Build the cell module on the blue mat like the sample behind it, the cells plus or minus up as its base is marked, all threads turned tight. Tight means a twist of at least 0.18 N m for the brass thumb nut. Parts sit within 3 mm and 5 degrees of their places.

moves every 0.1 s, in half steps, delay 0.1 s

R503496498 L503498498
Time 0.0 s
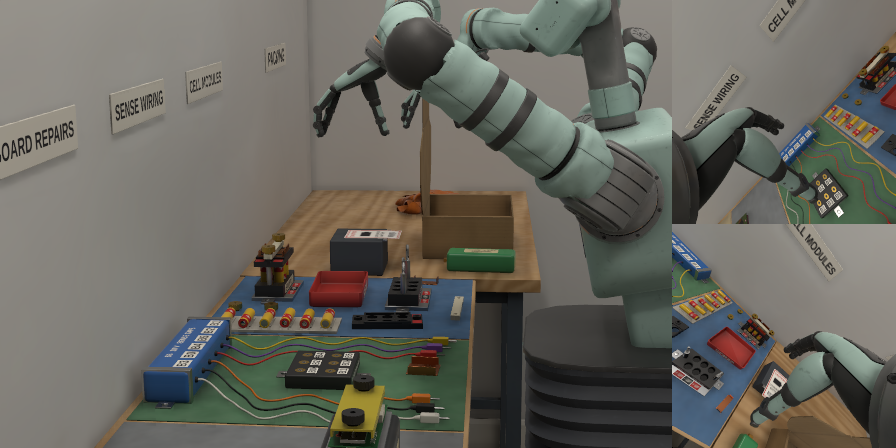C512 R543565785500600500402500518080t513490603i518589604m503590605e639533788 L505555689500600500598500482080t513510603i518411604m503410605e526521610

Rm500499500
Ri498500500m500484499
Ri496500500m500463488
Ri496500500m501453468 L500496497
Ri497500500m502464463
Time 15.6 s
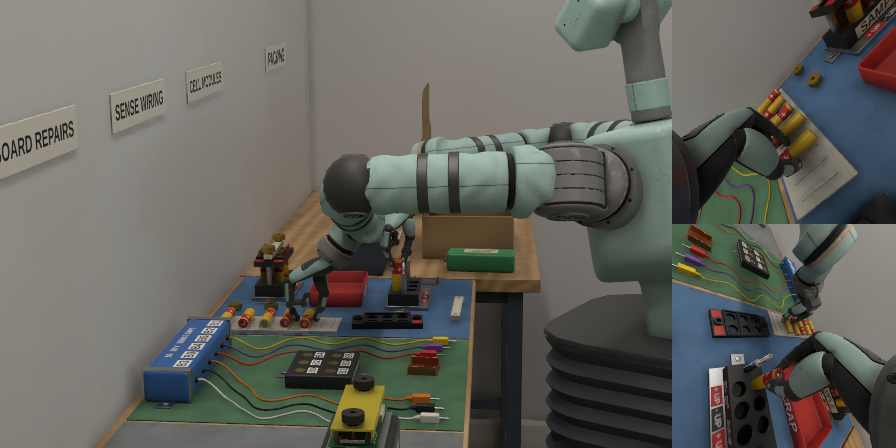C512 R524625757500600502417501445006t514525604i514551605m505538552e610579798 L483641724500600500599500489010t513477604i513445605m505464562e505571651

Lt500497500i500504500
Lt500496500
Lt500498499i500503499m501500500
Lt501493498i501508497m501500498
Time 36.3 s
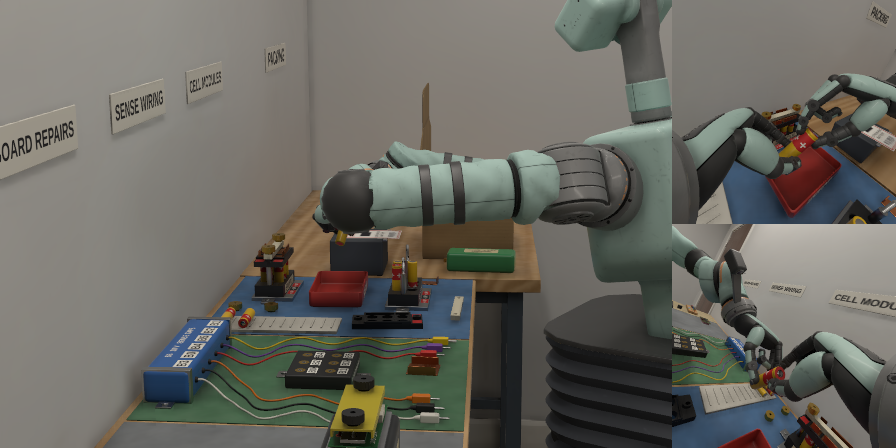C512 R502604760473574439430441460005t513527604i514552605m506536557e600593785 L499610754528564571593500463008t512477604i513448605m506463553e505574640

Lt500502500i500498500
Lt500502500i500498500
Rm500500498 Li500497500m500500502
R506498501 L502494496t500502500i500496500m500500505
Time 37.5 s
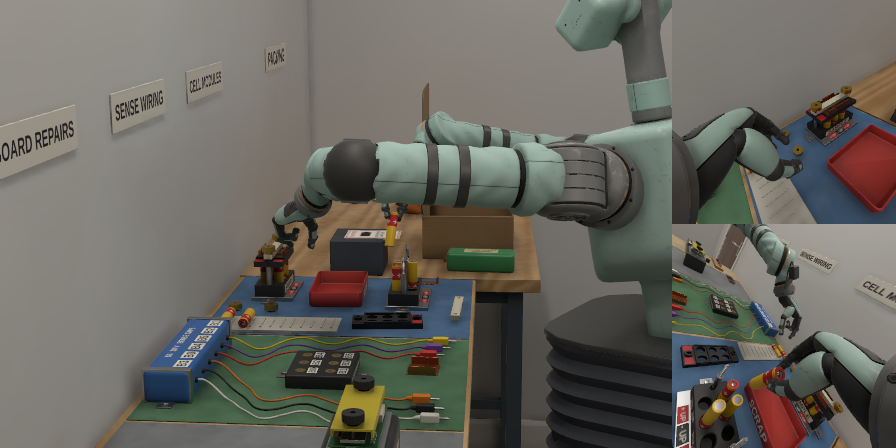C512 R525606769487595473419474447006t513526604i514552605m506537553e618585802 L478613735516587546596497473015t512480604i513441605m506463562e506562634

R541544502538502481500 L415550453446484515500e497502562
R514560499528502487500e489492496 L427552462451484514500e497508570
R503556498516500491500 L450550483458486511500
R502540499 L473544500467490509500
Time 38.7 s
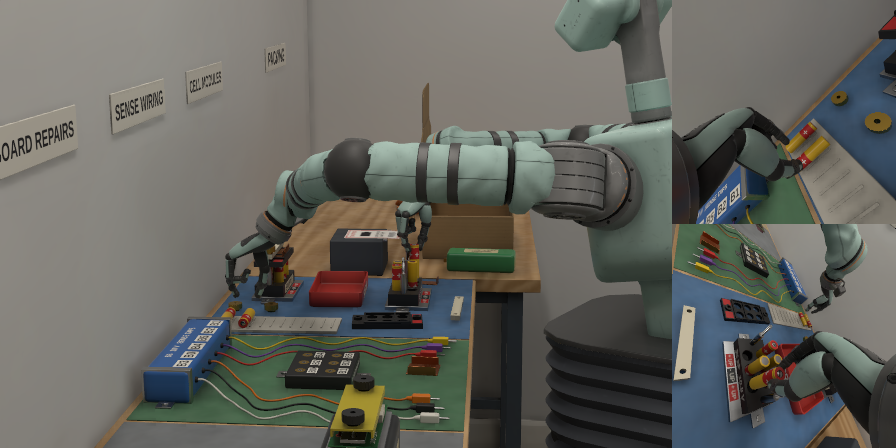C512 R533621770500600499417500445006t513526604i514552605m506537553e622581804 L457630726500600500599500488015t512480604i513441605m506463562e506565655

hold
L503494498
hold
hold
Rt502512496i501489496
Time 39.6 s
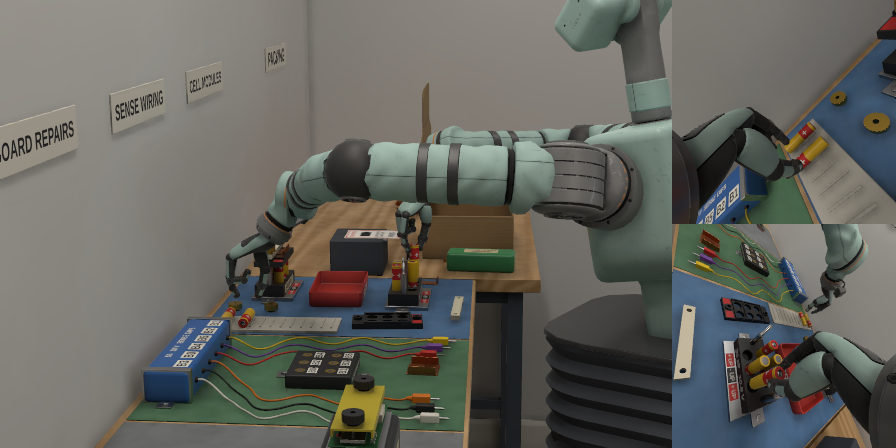C512 R533622770501600501417501445006t513527604i513552605m506537553e621580804 L457632727500600500599500488015t512480604i513441605m506463562e506567656

R500506500t501504499i501496499 L499540516
R502510499t500504499m500500501 L500536510t501499500i500499500
R503512498m500500502 L502526503t501495499i500503499
R503514498 L503514500t500498500i499501500
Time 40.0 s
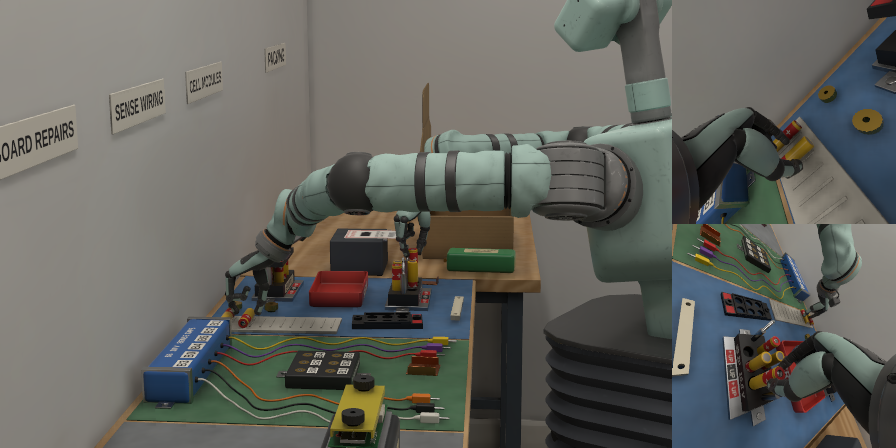C512 R532625770501600502417502445007t514526604i513553605m506537554e621582804 L457641729500600500599500489014t513479604i513441605m506463562e507572660

R503514498 L500504497t500496500i500506500
R502508499t500505499i500494499 L502500496i500507501
Rt500506499 L503500498t500497500i500503500
R502498499 L502498499t500497500i500504500
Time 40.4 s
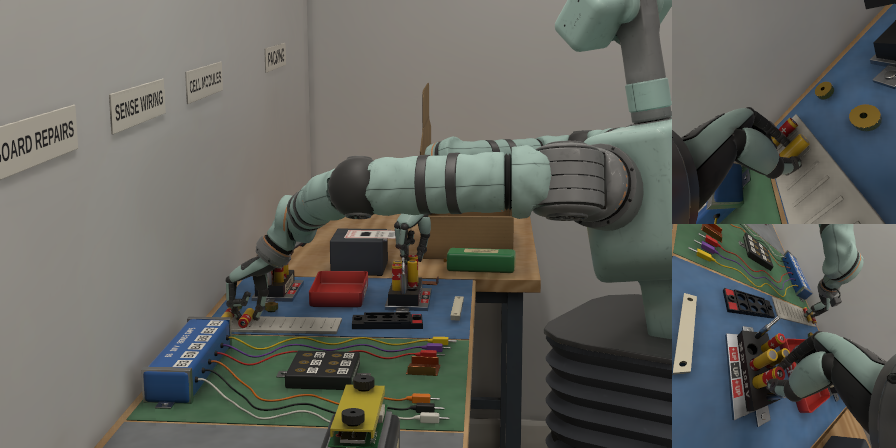C512 R532627770501600502417502445007t513526604i513553605m506537555e621583803 L456642729500600500599500489008t513476604i513447605m506463562e507573660

Rt500507498i501492498m500500499 Lt500499500
Rt500508498 Lt500494498i501508498m500500499
R503498500t500504499i501496499 L503484498t501489497i502511496m500500497
R502502499t500499500i500501500m500500501 L503464498t501488497i502512496
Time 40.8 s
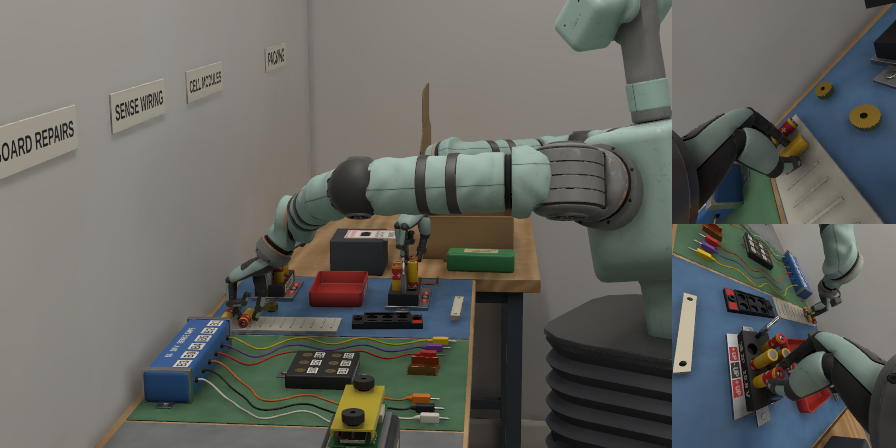C512 R532627770501600502417502445006t513526604i513553606m506537554e621583803 L456642729500600500599500489007t513475604i513448605m506463562e507573660

R502504499m500500501 L502440499498506504500t501488496i502512496m500500497
Rt500498500i499502500 L506420501491516512500m500500497
Rt500498500i499502500 L507408500486522518500e500450493
Rt500497500i500503500 L507400502482528523500t501488497m500500497e503446490
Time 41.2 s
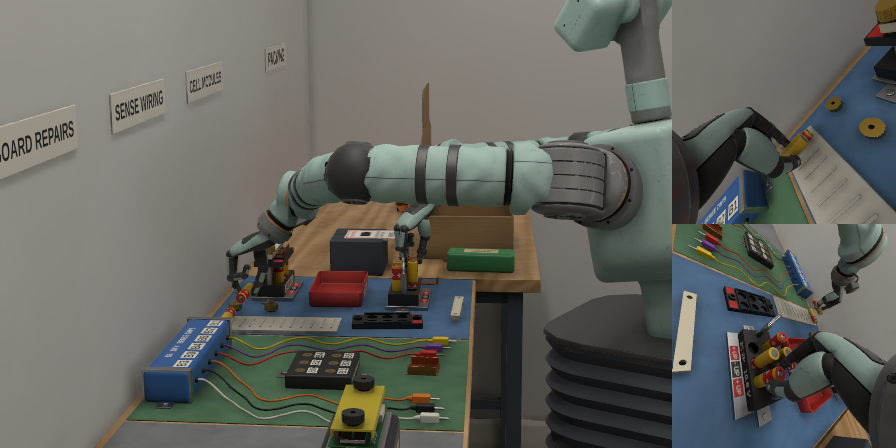C512 R532628770501600502417502445009t513524604i512555606m506537555e621584803 L457628729494600496598505481006t513474604i513449605m506463558e507567658

R504488499t500497500i500504500 L511400504479534526500e503454490
R503470498m500500502 L518404504477536527500e504454489
R500450497502506499500t500496500i500504500m500499504 L529416509477536527500m500500498
R499436496503516498500t500496500m500499506 L544428515479536528500
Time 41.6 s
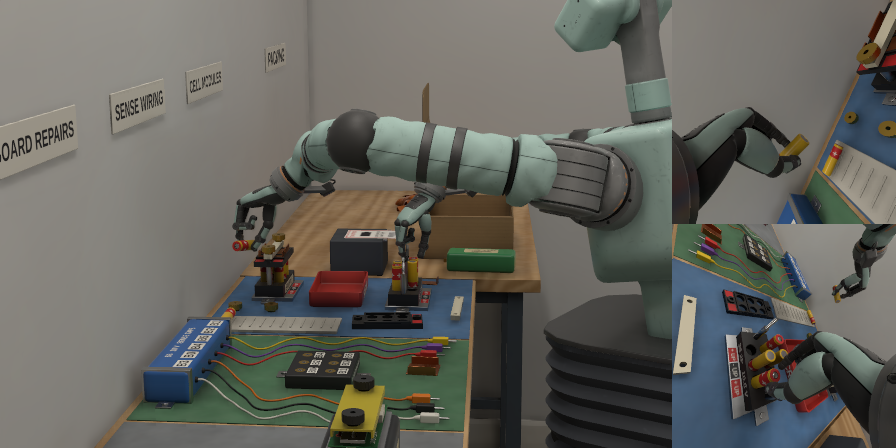C512 R532624770501600502416502445014t513521604i512559606m506537556e621582804 L459607730472595485587519455006t513474604i513449605m506463555e507555654

R498426494504530495500 L558446521477536529500
R495420494507544492500m500500504 L576464528476536528500m500499498
R492416493507552490500 L588480534477536527500
R491412492507556490500 L597494537477536527500
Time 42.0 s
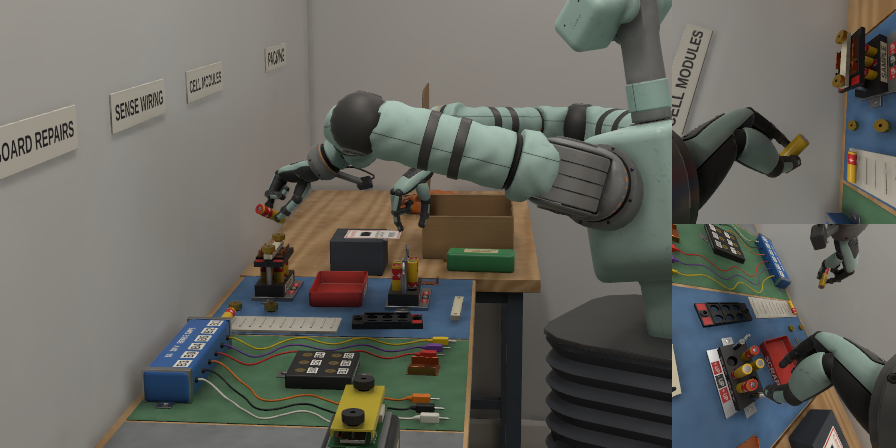C512 R531608769507600505405508469018t513518604i512561606m506536561e619570804 L472597735447582481565526429006t513474604i513449605m506462553e509548653

R491412492509558488500 L601500539477536527500e512490546
R493412490509558488500 L604502540477536527500
R492414489509558488500 L603500538480536527500
R489420488509558488500 L603500538480536527500
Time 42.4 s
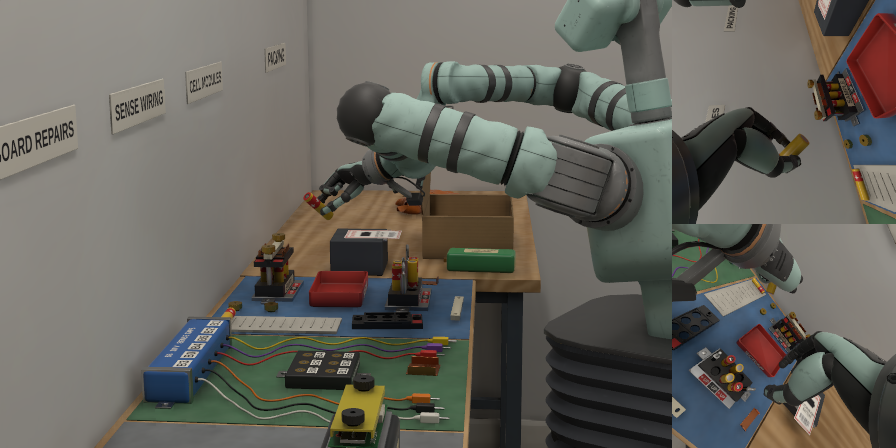C512 R530589768518598506402517513018t513518604i513561606m506536562e612550798 L493596744426565486537523410006t513474604i513449605m506462552e511546662

R481430482510558490500 L599500536477534527500e523492558
R471444474510558490500 L596500536477534527500e528494561
R471470471508556491500 L592500534481532524500e531492559
R480508473508552491500 L584502530481530522500e528498551
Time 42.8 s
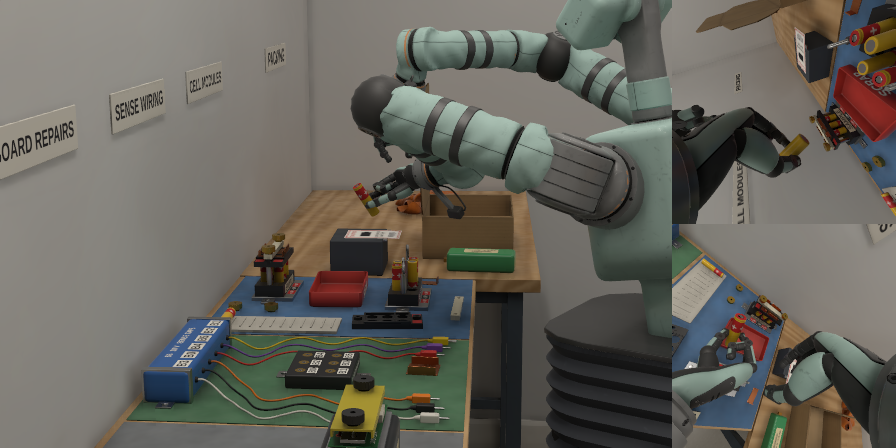C512 R525576764528596502420523555018t513518604i513561606m506536562e602534782 L515596753412547499507512401006t513474604i513449605m506462552e516544674

R491526482507544492500 L572500526484526519500e528496544
R503532490505532494500 L558500521489520516500e525498537
R509524496503520498500 L541496515493514510500e517498522
Le505500506
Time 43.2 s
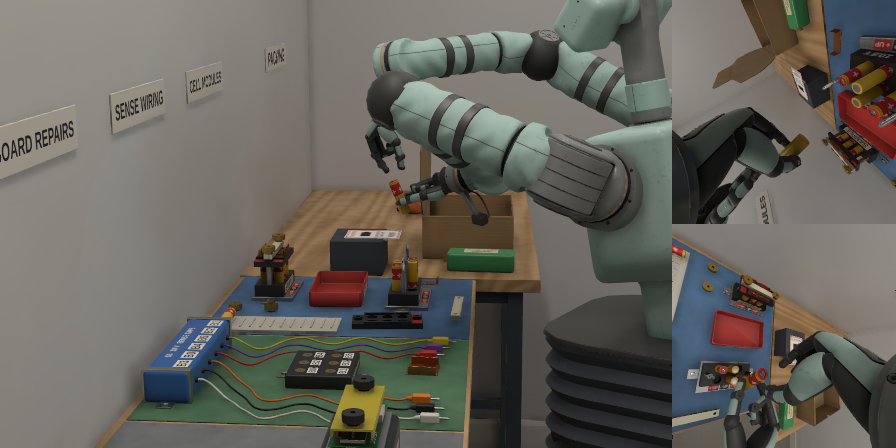C512 R523582760534594497441524577018t513518604i513561606m506536562e594532770 L529597759407535511489502401006t513474604i513449605m506462552e522543684

R504500499500502500500
R502498499 L500498497
hold
hold
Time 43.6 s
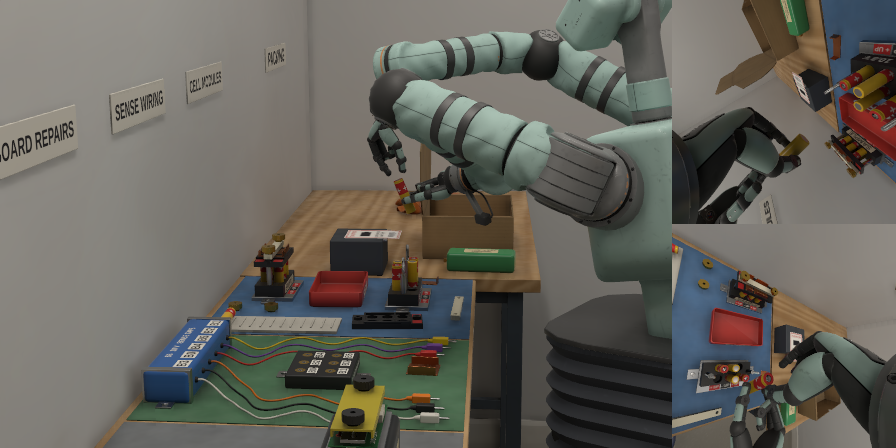C512 R524583760533594496443524579018t513518604i513561606m506536562e593532769 L530597759407534512487501401006t513474604i513449605m506462552e523543685

R505510496499500496500
R509522496498498491500t500503500i500497499
R509522496i500495499
R509516498499500498500t500507499i501491498m500500498
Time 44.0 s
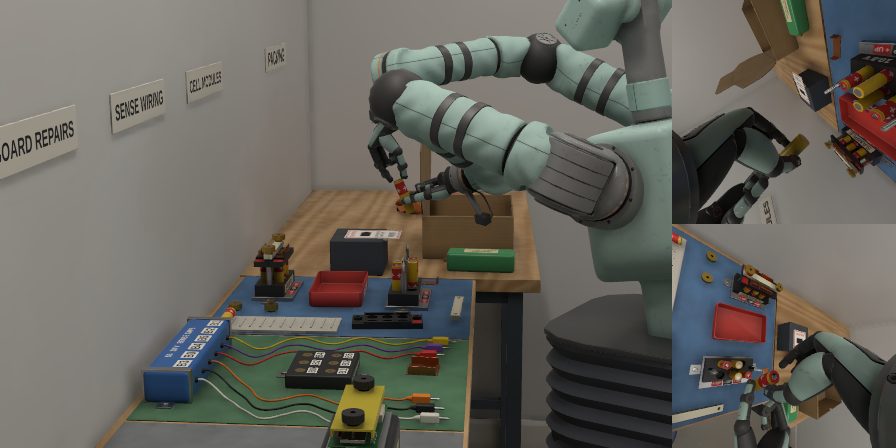C512 R525586760537593495444527578016t513519604i513560605m506536562e592534769 L530597759407534512487501401006t513474604i513449605m506462552e523543685

R507510500t500504500i500496500m499500500
R506504498t500504500i500497500
Rt500503500i500499501
R503498498t500503500i500497500
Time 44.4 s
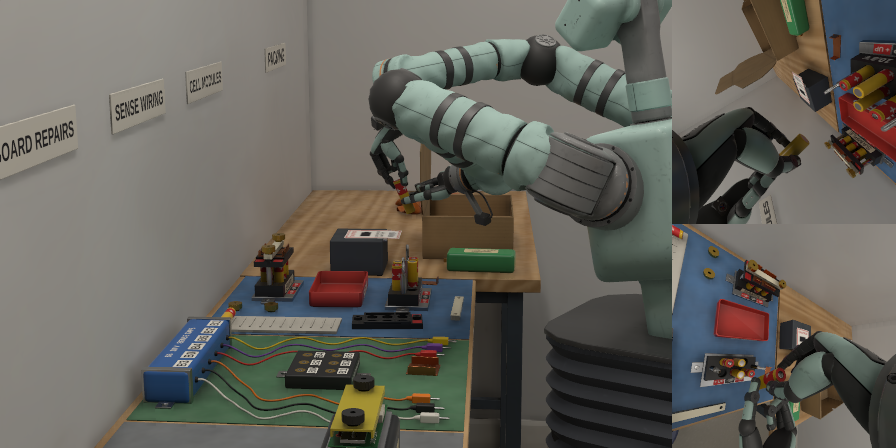C512 R525589760537593495444527578009t513524604i513554605m505536562e593535770 L530597759407534512487501401006t513474604i513449605m506462552e523543685

Rt500504500i500496500
Rt500501500i500498500
Rt500506498i501494498m500500499
Rt501511496i502489496m500500497
Rt501512496i502489496 Lt501491497i501508497
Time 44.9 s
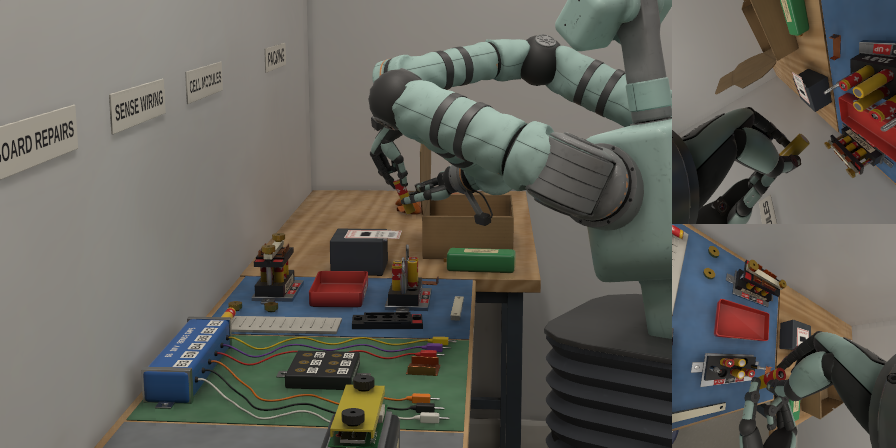C512 R525589759537593495444527578007t513525604i513553605m505536562e593535770 L530597759407534512487501401006t513474604i513449605m506462552e523543685

Ri502488496m500500497 Lt500497499i500503499
Rm500500497 Lt500501500i500499500
Lt500501500i500499500
Rm500500497 Lt500502500i500498500
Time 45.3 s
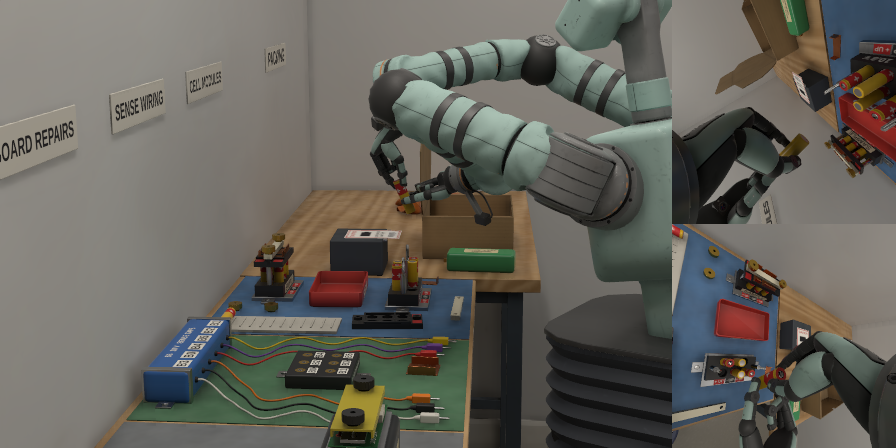C512 R525589759537593495444527578005t513526604i514552605m505536558e593535770 L530597759407534512487501401008t513476604i513447605m506462552e523543685

Lt500502500i500498500
Lt500503500i500498500
Rm500500498 Li500498500
R501496502 L506496498t500502500i500497500
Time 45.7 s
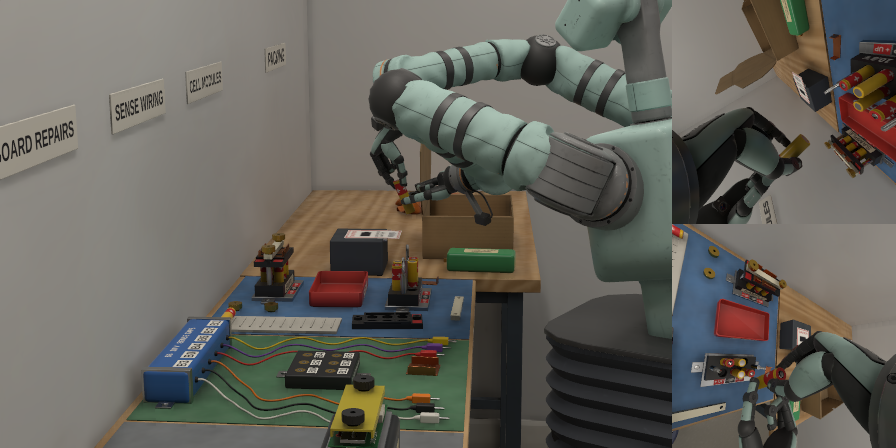C512 R525589759537593495444527578005t513526604i514552605m505536555e593535770 L530597759407534512487501401011t513478604i513445605m506462552e523543685

R491496512502500503500 L526488495t500502500i500496500m500501504
R483498525502498509500m500501499 L541482492502498499500m500501505
R501516544503496520500 L514490482507486490500
R523530555503496528500 L474504472514474479500m499500505
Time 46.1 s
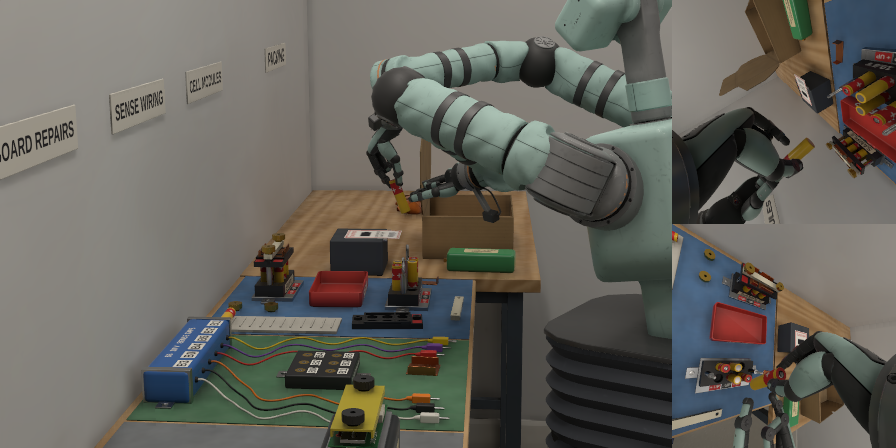C512 R523589762535594496443525578005t513526604i514552605m505537554e593536771 L534595758407535512488501401015t513480604i513442605m506463555e525542687

R523522538500496520500 L435518466521464472500m499500505
R508506511500498507500 L406526460525458469500e456528448
L391530454526456468500m500500502e459524441
L388532453528456467500m500500501
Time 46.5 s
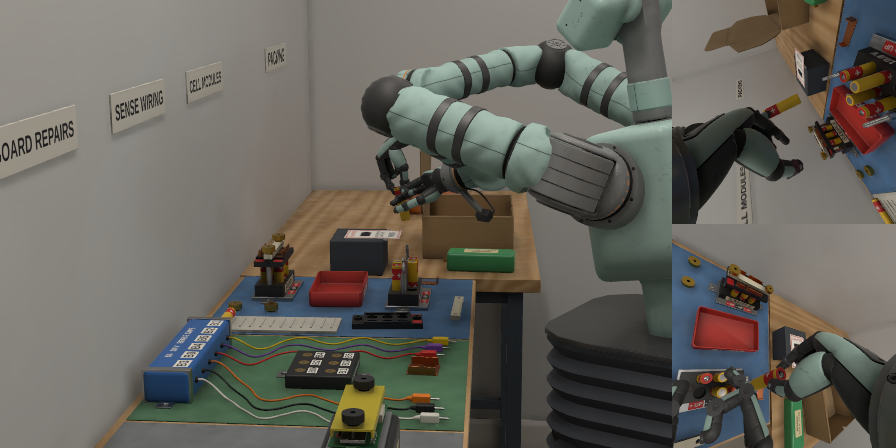C512 R526594771521598497438516577006t513526604i514552605m505537553e600537782 L522599751415552495515515402016t513480604i513441605m505463561e518546680

L391530454528456467500
L393530457526456468500m500500501
L395530459526458468500
L393532457526458468500e482524449
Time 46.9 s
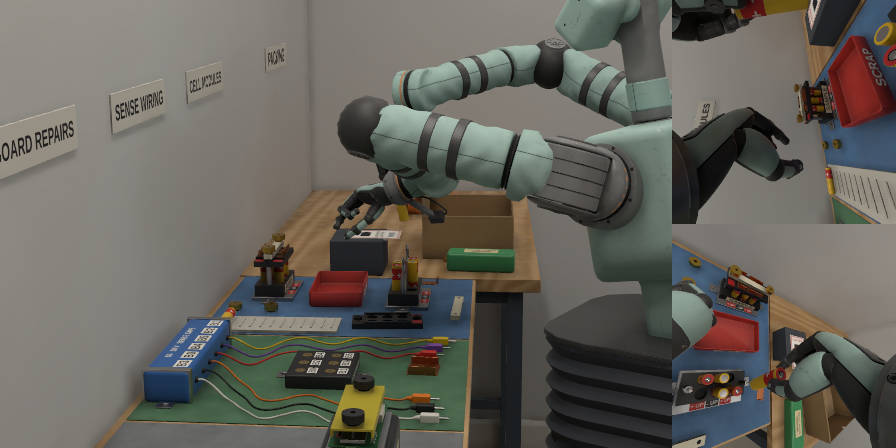C512 R525594770522598498438516577006t513526604i514552605m505537553e600537782 L497608741436574482552526418016t513480604i513441605m505463562e510552666

L389530455526456468500e486524458
R504504499500500503500 L391530454528456467500e488526464
R507546502502498516500 L391532454528458467500e491528472
R509588506504496529500 L393530457526458468500
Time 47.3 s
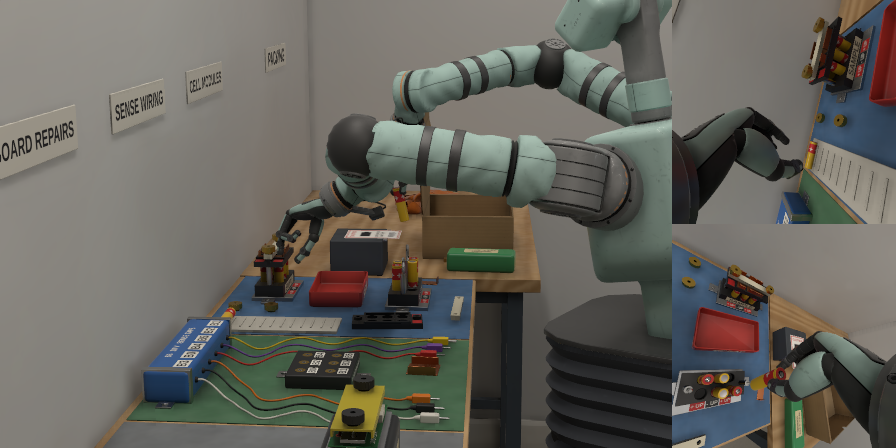C512 R526595770521598498438515577006t513526604i514552605m505537553e600538783 L473616731464592482582522446016t513480604i513441605m505463562e507557655

R510598503501496529500 L404532462525460469500
R508588501500496520500 L417536469524464472500
R506568501501498512500 L445538486519470478500
R503546498 L473536500514478485500
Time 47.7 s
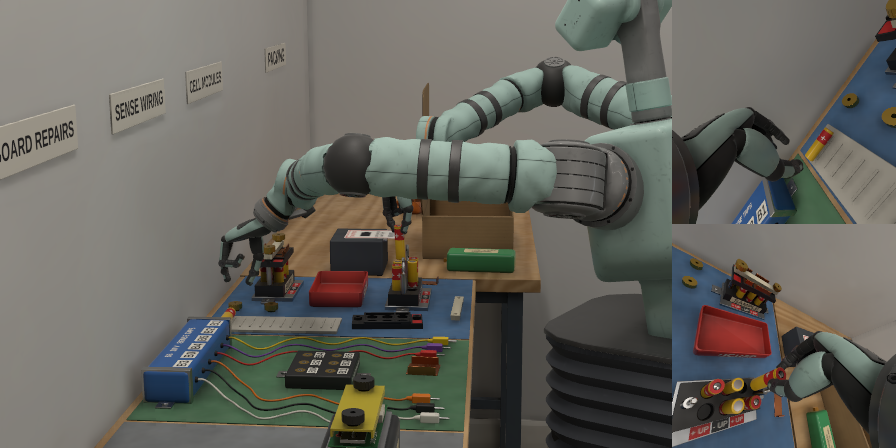C512 R526615771502600500434501575006t513526604i514552605m505537553e603548790 L452625723492599494597507478016t513480604i513441605m505463562e506564652

R503522500 L491520504508488491500
hold
R504496499
hold
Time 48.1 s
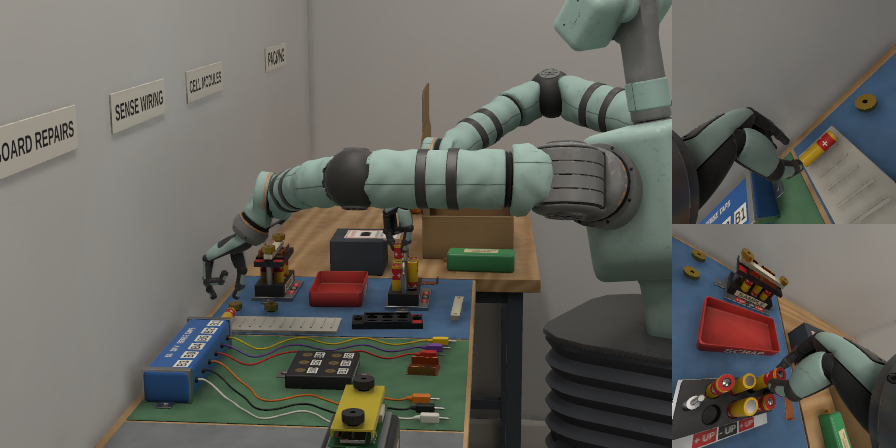C512 R526622771500600500434500575006t513526604i514552605m505537553e602552790 L448630724501600500599499489016t513480604i513441605m505463562e506569656

hold
hold
hold
Rt502512497 L504496502
hold
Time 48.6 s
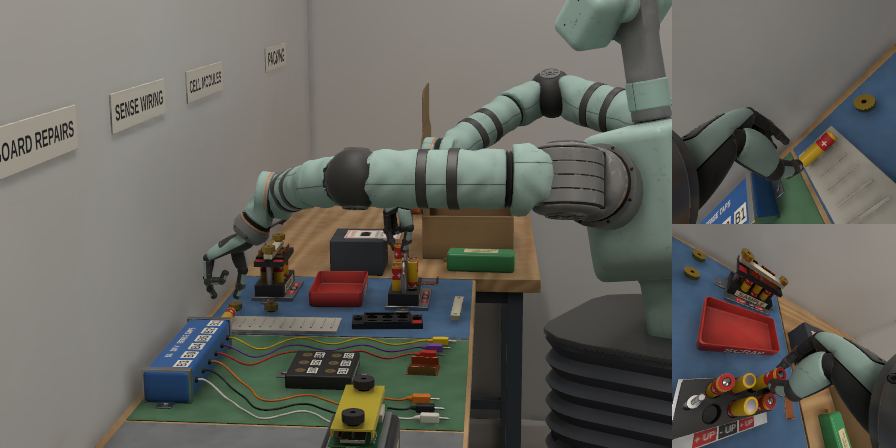C512 R526622771500600500434500575006t513526604i514552605m505537553e602552790 L448630724500600500599500488016t513480604i513441605m505463562e506569656

hold
hold
R502500499 L502510506
R502504499 L500526513
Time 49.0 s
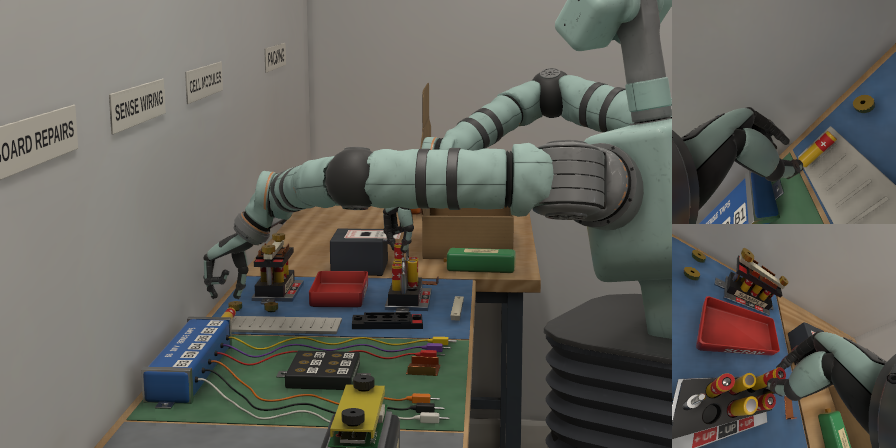C512 R526621771500600500434500575006t514526604i514552605m505537553e602552790 L448631724500600500599500488016t513480604i513441605m505463562e506569656

R503506500 L499536516
R503508500497500500500 L500540513t500498500i500502500
R502510499 L502532506t500497500i500503500
R503512498 L504518502t501493499i501507499m500500498
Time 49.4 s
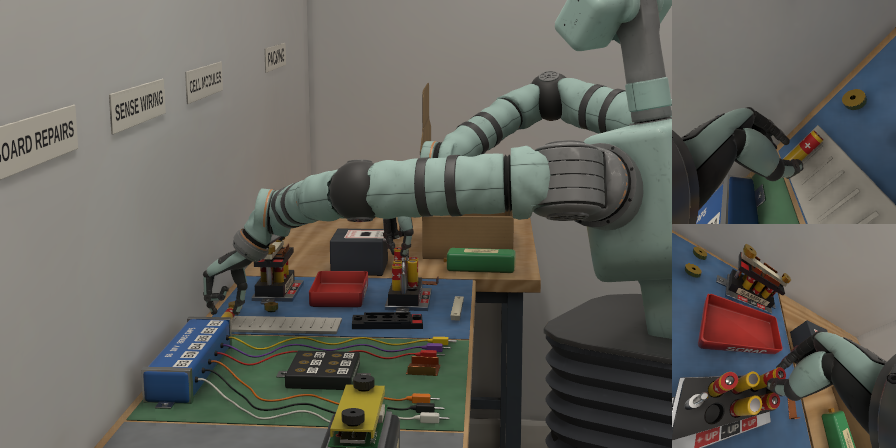C512 R526624771501600499434501575006t514526604i514552605m505537553e602553790 L447639727500600500599500488015t513480604i513441605m505463562e508574662

R504512499 L504508499t500497500i500504500m500500501
R503512500 L504504499t500497500i500504500m500500501
Lt499503501m500500501
Lt500502500
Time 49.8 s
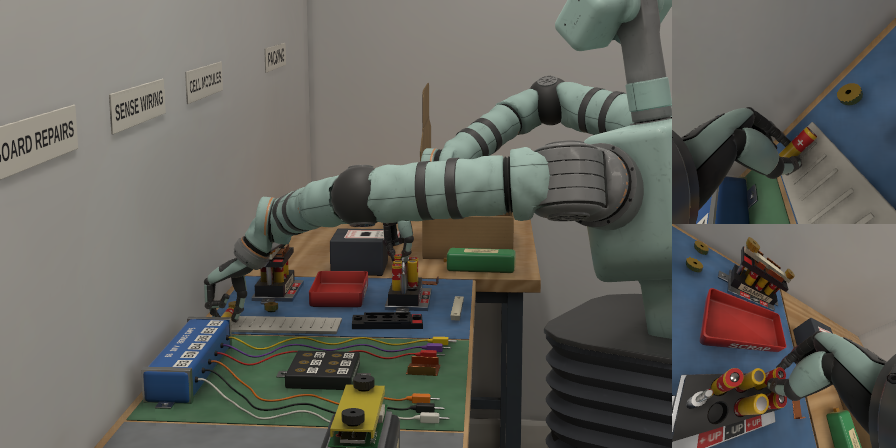C512 R526627771501600499434501575006t514526604i514552605m505537553e601555791 L447642727500600500599500488008t513476604i513446605m505463563e508576663

Lt500496499i500504499m500500499
R503496498 Lt501489497i501509497m500500497
Lt501486496i501511496
Lt501488497m500500497
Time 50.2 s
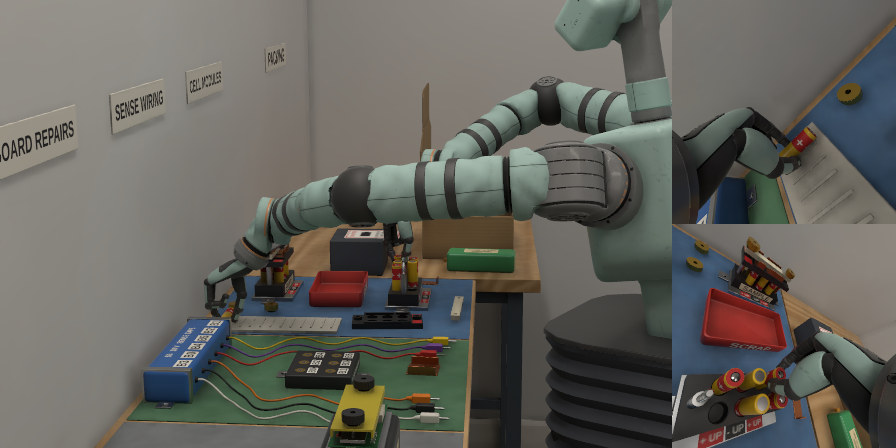C512 R526627771501600499434501575006t514526604i514552605m505537553e601556791 L447642728500600500599500488006t513475604i513449605m505463561e508576663

L503494498i502510497m500500497
hold
Lm500500497
hold
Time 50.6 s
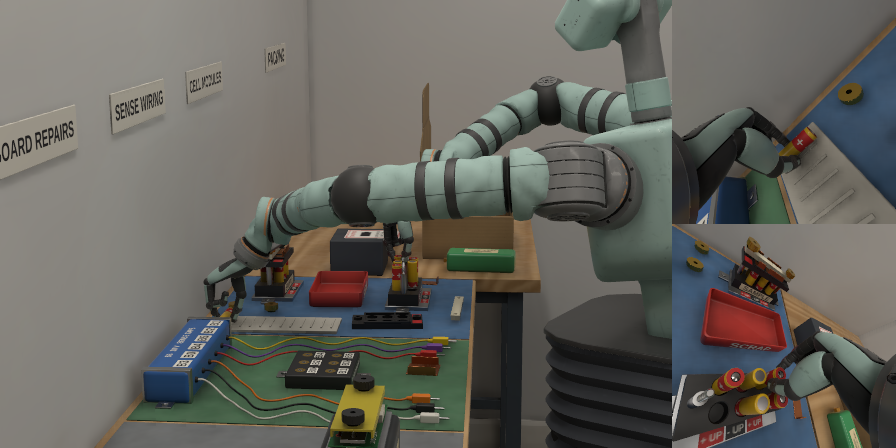C512 R526627771501600499434501575006t514526604i514552605m505537553e601556791 L447642727500600500599500488006t513474604i514448605m505463558e508576663

hold
R503502500t501506498i501494498 L506478498501500502500i501511496m500500498
R503506500t499500500i500499500 L509460498503500500500
Rt500499500i500501500 L516456501509502498500e492474483
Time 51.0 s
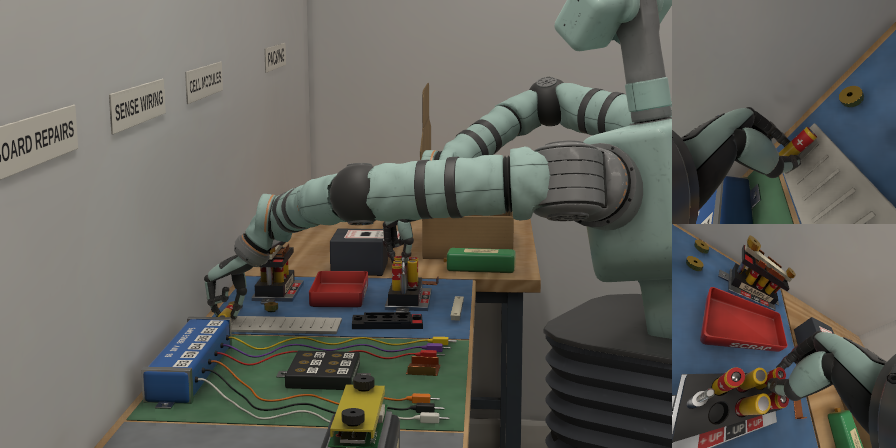C512 R526628771501600499434501575006t514526604i514552605m505537553e601556791 L447639727500600500599500488006t513474604i513449605m505463555e508575662

Rt500499500i500502500 L525458504516504495500m500499498
Rt500498500i500502500 L534458505525506494500
R502496499t500497500i500503500 L539460506530506493500
R502482499 L545464507534508489500
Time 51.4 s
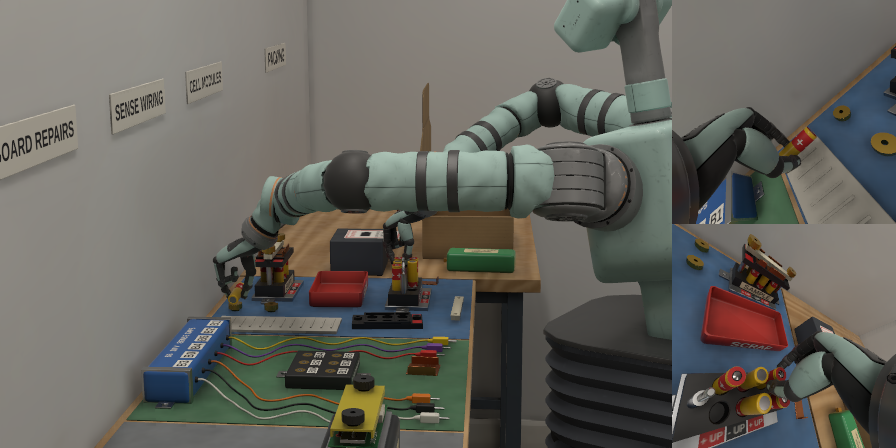C512 R526628771501600499434501575009t513524604i514555605m505537553e601556791 L453631729503599515599499485006t513474604i513449605m505462553e506569653

R502464499501498502500t500497500m500499503 L550468507539510489500
R495450494500496503500t500495500i500504500m500500505 L552468509540510490500
R482442486495494504500m500500505 L552470509540508490500
R460438473488486507500i499504500m500500505 L552472509539508489500
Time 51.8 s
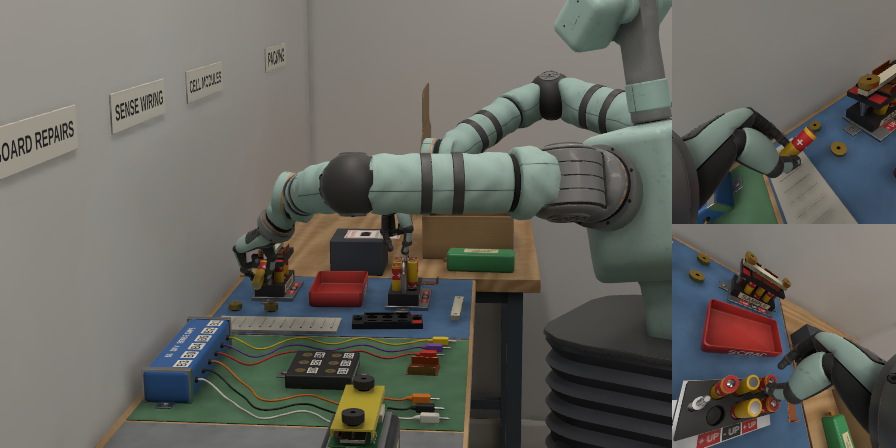C512 R525620770499600499432501574015t513520604i513558605m505537557e602553791 L464624732512590542597497478006t513474604i513449605m505462553e505568640

R441436461484480512500m500500504 L552472509539510489500
R432432456481476514500m500500503 L550472510542510489500
R430432452479474516500 L550474510542510489500
R430432452480476517500m500500501 L549476509537508490500
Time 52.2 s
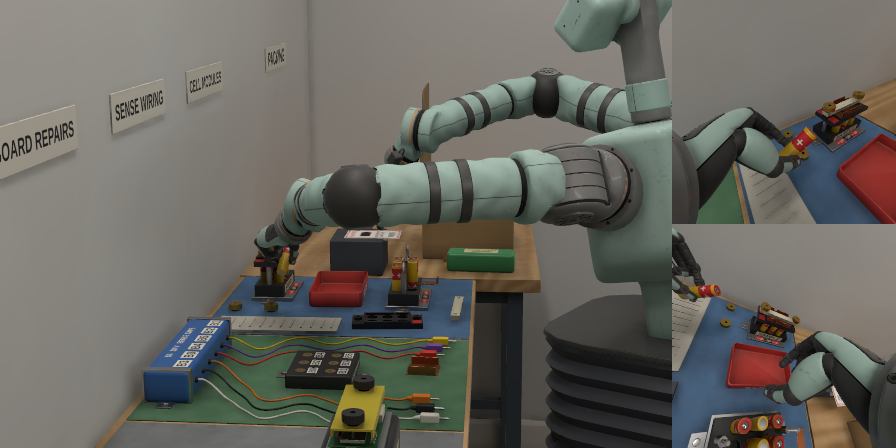C512 R511606761493599485421503562019t513518604i513561605m505537561e599551788 L474618735522572565596497471006t513474604i513449605m505462553e506571629

R430434452480476517500m500500501 L544476509534508492500
R433446453479476516500 L542478509531508492500
R442468456481476514500 L536482508527508493500
R462500466485480514500 L529484506524506495500
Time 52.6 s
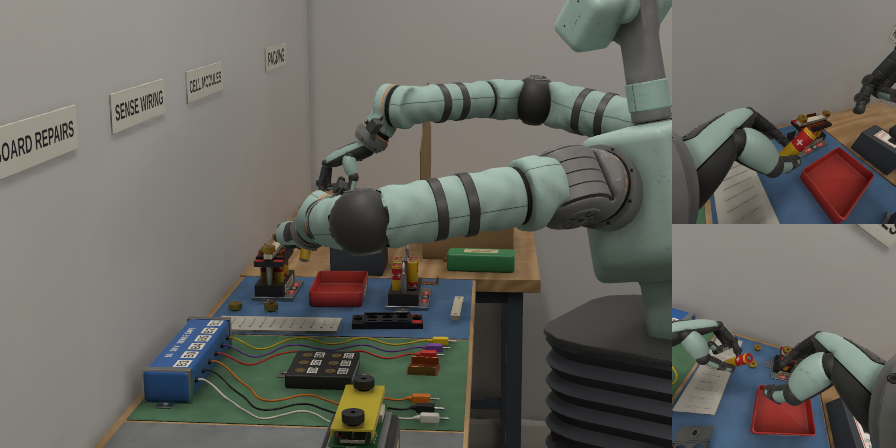C512 R495594750487594469411503546019t513518604i513561605m505537562e593554781 L484612737531552579593499464006t513474604i513449605m505462553e508578623

R482522476488486511500 L525486507519504496500
R496518488493494508500e496520498 L516490505510502497500
L508494501
hold
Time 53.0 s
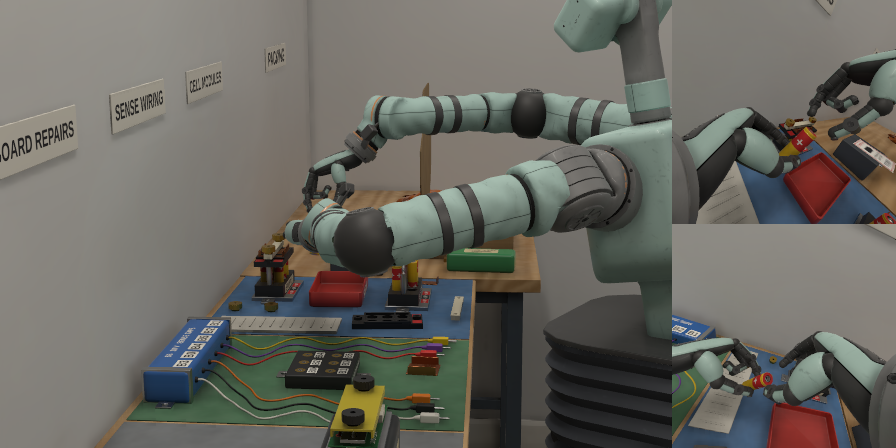C512 R490597745484591462407500538019t513518604i513561605m505537562e590560779 L488610738534543584593501462006t513474604i513449605m505462553e509584621

hold
R503498500
hold
L504498502
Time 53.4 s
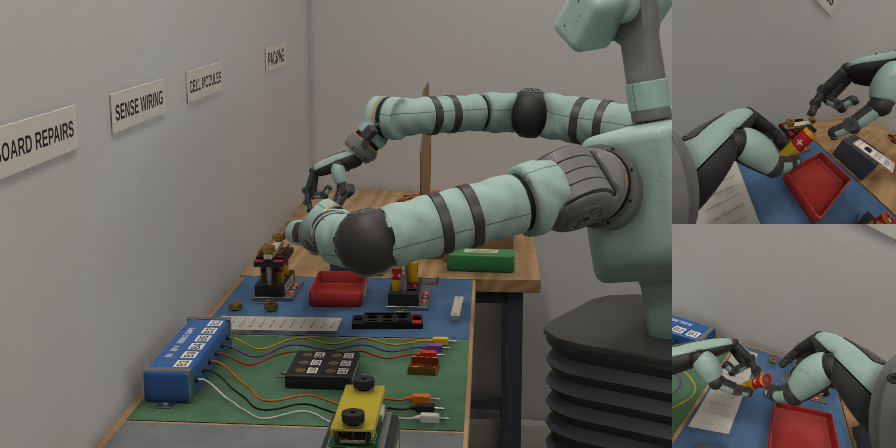C512 R490597745484591461407500538019t513518604i513561605m505537562e590560779 L487610738534542584593500462006t513474604i513449605m505462553e510584620

L505498504
L504498502
hold
hold
R502508493498500501500
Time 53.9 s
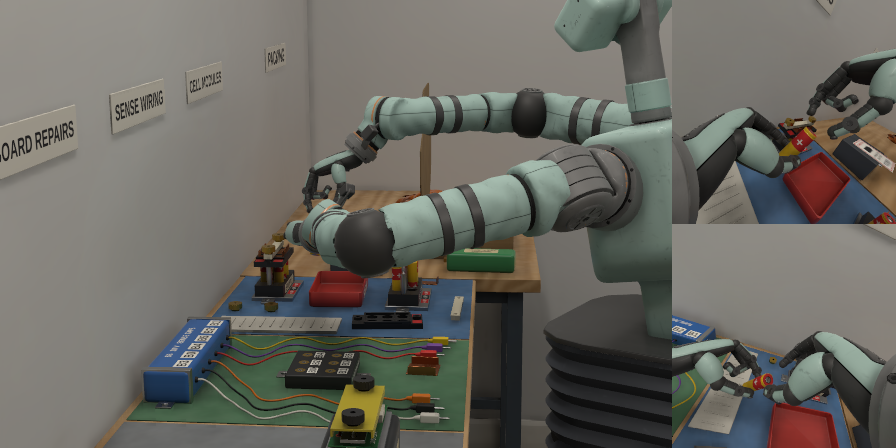C512 R490597745484591461408499538019t513518604i513561605m505537562e590560779 L488611738534543584593500462006t513474604i513449605m505462553e510585621

R502520489497500502500t500503500i500498500
R500522490497500502500t500502500
R500518493t500506499i501494499m500500499
R502510496t500504500i500496500m500500501
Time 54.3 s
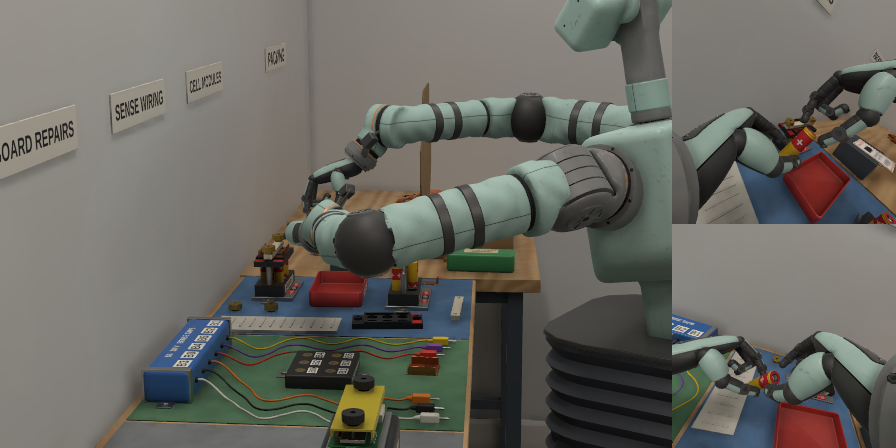C512 R490601743483590460407499538017t513519604i513560605m505537562e589562778 L488611738534543584593500462006t513474604i513449605m505462553e510585621

R503502498t499504500i500492500
Ri499497501m500500501
R504498499t500503500i500496500
Rt500504500i500497500
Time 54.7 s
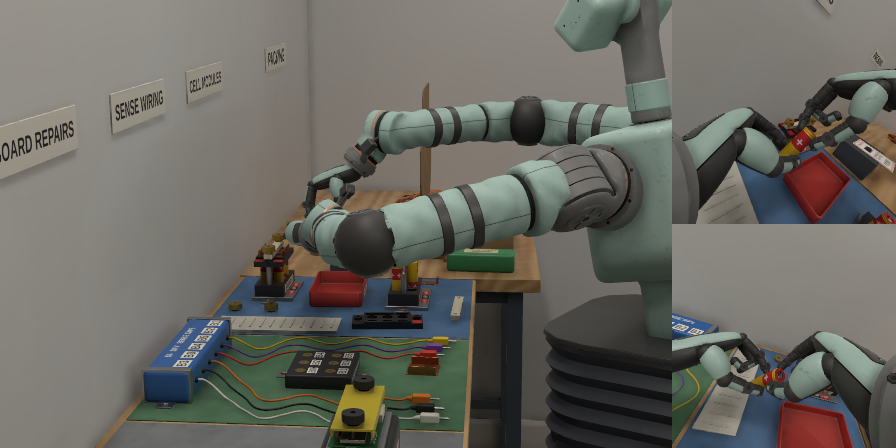C512 R489603743483590460408499538009t513523604i513554605m505537563e589563778 L488611738534543584593501462006t513474604i513449605m505462553e510585621

Rt500504500
Rt500503499i500496499m500500499 Lt500490497
Rt501507498i502491497m500500497
Rt501512496i502487495 Lt500492498i502508498
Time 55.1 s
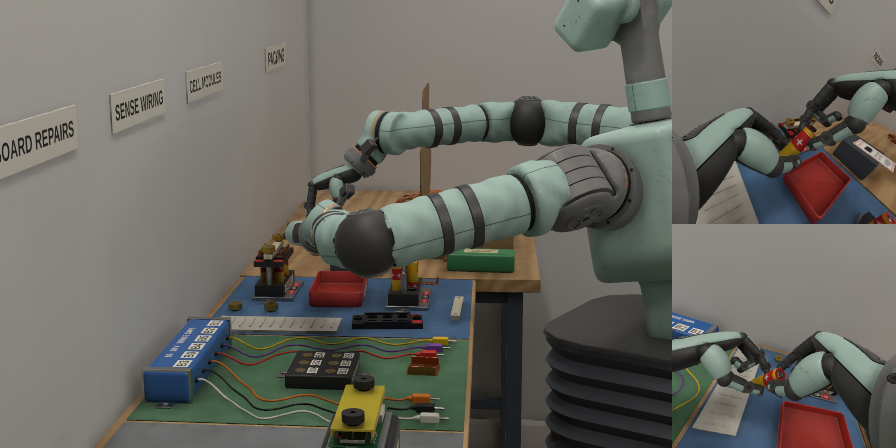C512 R489603742483590460408499538007t513525605i513552605m505537562e589563778 L488611738534543584593500462006t513474604i513449605m505462553e510585621

Ri502488496m500500497 Lt500497499i500503499
Rt501513496m500500497 Lt500501500i500499500
hold
Ri502488496m500500497 Lt500502500i500498500
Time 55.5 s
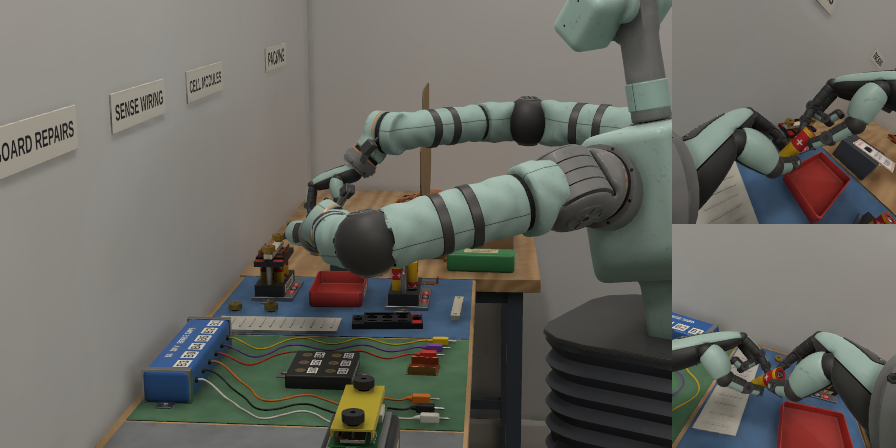C512 R489603742483590460408499538006t513526604i513551605m505537558e589563778 L488611738534543584593500462008t513476604i513447605m505462553e510585621

Lt500502500
hold
Rm500500498 Li500499500m500500502
R507496502 L502496496t500503500i500497500m500502503
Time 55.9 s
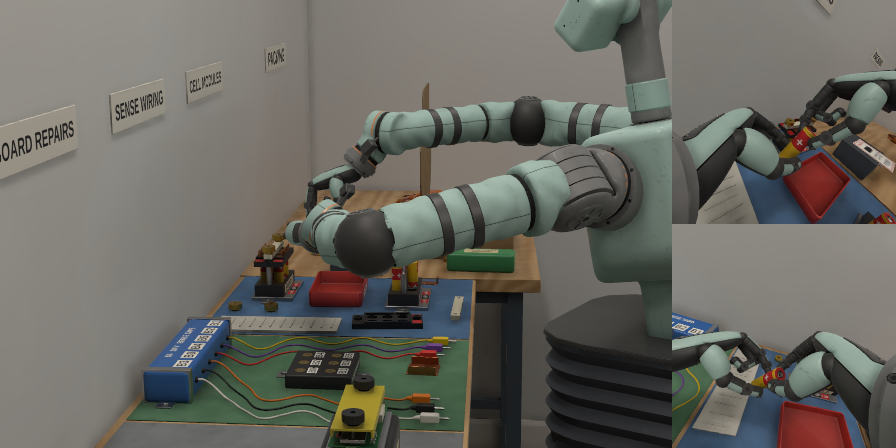C512 R489603742483590460408499538006t513526604i513551605m505537556e589563778 L488611738534543584593500462011t512477604i513446605m505462553e510585621

R516496515502502499500 L494486479i500496500m500501506
R531496529503504498500m500501498 L490476463498500501500i500496500m500500504
R554496529508510494500 L497468455484504509500m500500505e499410478
R573496525514516489500 L505464456469508518500m500500504e500378487
